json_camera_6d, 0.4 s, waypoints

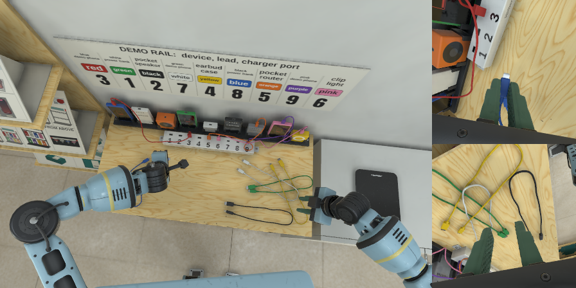R 303 213 975, -41 16 90, -29 91 -29, 30. L -189 61 1033, -3 -20 98, 4 98 20, 11. Base. Camera 1123, 0 -30 -95
{"right": {"position": [0.303, 0.213, 0.975], "rotation": [0.864, 0.382, 0.326, -0.293, 0.911, -0.291], "gripper": 0.030}, "left": {"position": [-0.189, 0.061, 1.033], "rotation": [0.999, -0.049, 0.021, 0.044, 0.978, 0.203], "gripper": 0.011}, "base": [0.000, 0.000, 0.000]}

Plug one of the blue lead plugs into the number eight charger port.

{"right": {"position": [0.303, 0.213, 0.975], "rotation": [0.864, 0.383, 0.327, -0.293, 0.911, -0.291], "gripper": 0.030}, "left": {"position": [-0.107, 0.055, 1.031], "rotation": [0.888, 0.374, 0.268, -0.447, 0.839, 0.311], "gripper": 0.000}, "base": [0.000, 0.000, 0.000]}
